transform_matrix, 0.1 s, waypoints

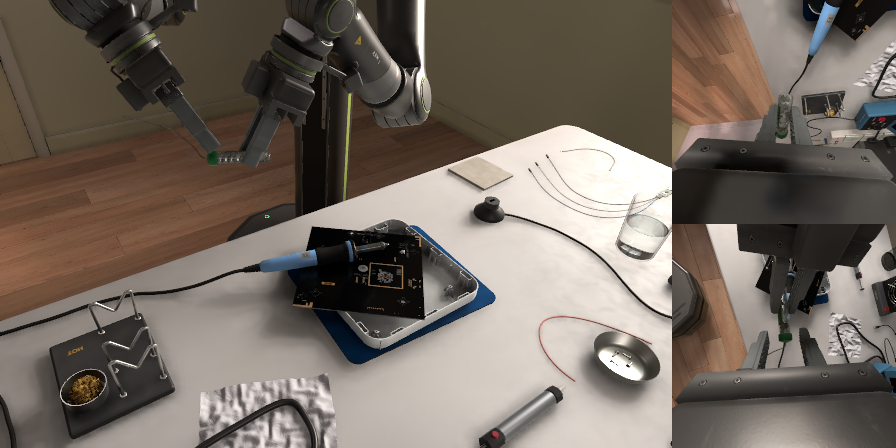R 610 164 953, -12 57 -81, 67 65 35, 40. L 581 211 932, 35 -33 -88, 74 67 4, 15. Camera 1068 539 1253, -74 -30 -60, -40 92 3
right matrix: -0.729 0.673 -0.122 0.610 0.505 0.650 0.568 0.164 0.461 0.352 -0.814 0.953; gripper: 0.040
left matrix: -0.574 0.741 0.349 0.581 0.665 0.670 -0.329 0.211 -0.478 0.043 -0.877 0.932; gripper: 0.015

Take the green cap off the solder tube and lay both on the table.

right matrix: -0.732 0.671 -0.121 0.612 0.502 0.650 0.570 0.170 0.461 0.356 -0.813 0.939
left matrix: -0.572 0.743 0.347 0.582 0.667 0.668 -0.331 0.211 -0.478 0.042 -0.878 0.931; gripper: 0.010
